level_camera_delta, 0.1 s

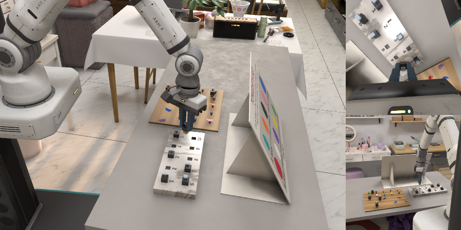R 52 596 798, 0 100 1, -76 -1 65, 18. Base. Camera 699, 1 57 82, 100 -1 0

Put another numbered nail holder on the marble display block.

R509515446498458500495 B500500500
